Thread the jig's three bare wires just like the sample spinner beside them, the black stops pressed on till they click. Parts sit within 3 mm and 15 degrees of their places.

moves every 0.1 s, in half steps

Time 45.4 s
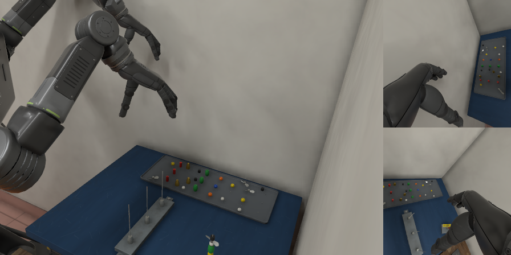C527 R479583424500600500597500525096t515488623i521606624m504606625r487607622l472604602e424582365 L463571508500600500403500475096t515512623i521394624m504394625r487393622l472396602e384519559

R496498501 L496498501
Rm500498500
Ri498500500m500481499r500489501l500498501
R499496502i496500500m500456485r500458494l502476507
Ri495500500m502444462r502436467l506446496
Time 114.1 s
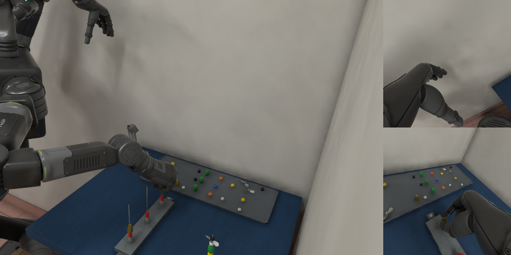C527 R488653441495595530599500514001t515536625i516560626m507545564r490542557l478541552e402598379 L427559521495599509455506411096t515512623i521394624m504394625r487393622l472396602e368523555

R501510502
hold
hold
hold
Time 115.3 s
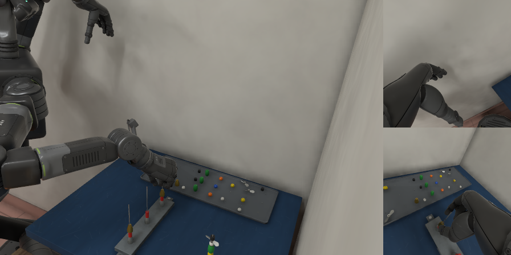C527 R488647441496595530599500514015t515525625i515569626m507542569r490541561l479539555e401598379 L427559521495599509455506411096t515512623i521394624m504394625r487393622l472396602e368524555

R501406504r500500504l501499503e500504500
R502400506500504500500m500501504r500500502l500500502e509506502
R505424517500518500500m500500502r500500502l500500502
R508456527500532500500m500500502
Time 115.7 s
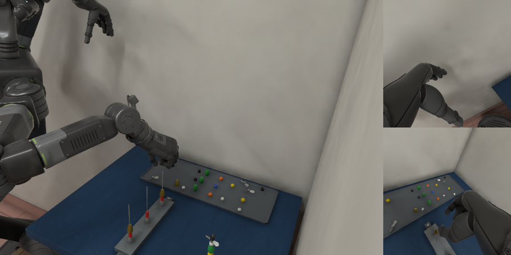C527 R488632442498595530600500509017t515524625i515570626m506543573r490541564l479539558e403599379 L427558521495599509455506411096t515512623i521394624m504394625r487393622l472396602e368524555

R508490533500538500500r500500502l500500502
R510502535500540500500m500501501r500499501
R510510535500542500500r500499501
R510512535500542500500
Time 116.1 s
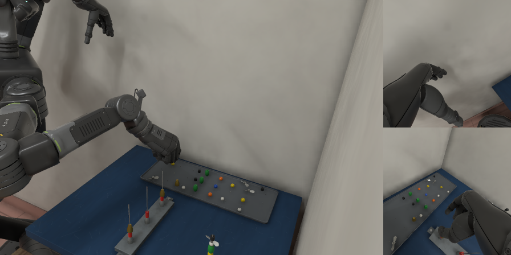C527 R491632449507595530598500479017t515524625i515570626m506543574r491540566l479539559e410597380 L427559521495599509455506411096t515512623i521394624m504394625r487393622l472396602e368524555

R510512535500542500500
R510512535500542500500
R508512535500542500500
R508514535500542500500
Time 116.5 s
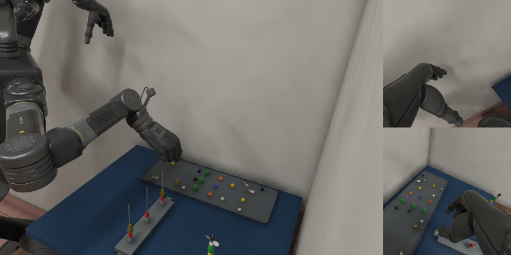C527 R493634454514595528590500456017t515524625i515570626m506544574r491540566l479539560e422596385 L427559521495599509455506411096t515512623i521394624m504394625r487393622l472396602e368524555

R508516535500542500500
R510520535500542500500
R510530533500542500500
R510540535500542500500
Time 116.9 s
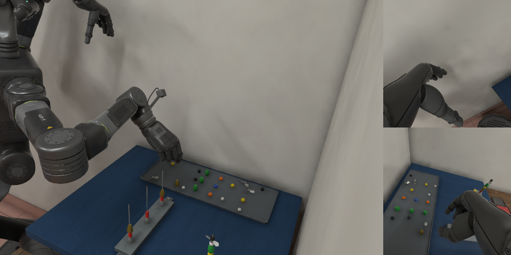C527 R495639461522595522571500430017t515524625i515570626m506544574r491540566l479539560e437596393 L428559521495599509455506411096t515512623i521394624m504394625r487393622l472396602e368524555

R508552535500542500500
R508558535500542500500
R510560535500542500500e563512567
R510558535500542500500e558514569
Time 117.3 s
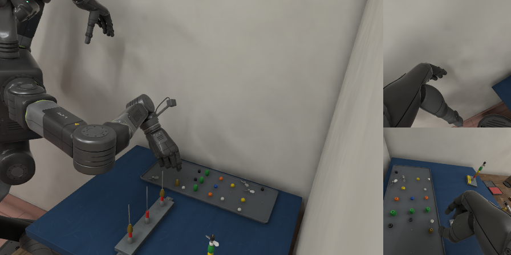C527 R497651467527595515548500413017t515524625i515570626m506544574r491540566l479539560e450599406 L428559521495599509455506411096t515512623i521394624m504394625r487393622l472396602e368524555

R510556533500540500500
R507558531500538500500
R505550524498528501500
R503538516500518500500
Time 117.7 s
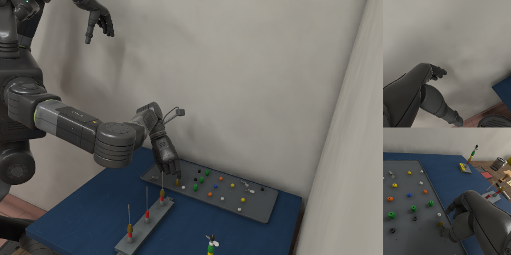C527 R499662472530595508528500404017t515524625i515570626m506544574r491540566l479539560e459603418 L428559522495599509455506411096t515512623i521394624m504394625r487393622l472396602e368524555

R500520506
R499506502500504500500
hold
hold
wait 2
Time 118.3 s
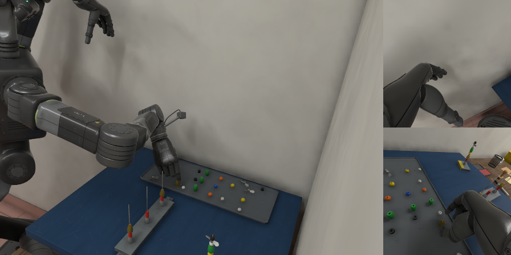C527 R499663472530595508525500403017t515524625i515570626m506544574r491540566l479539560e460605420 L428559521495599509455506411096t515512623i521394624m504394625r487393622l472396602e368524555

hold
hold
R496496499
hold
R498498501
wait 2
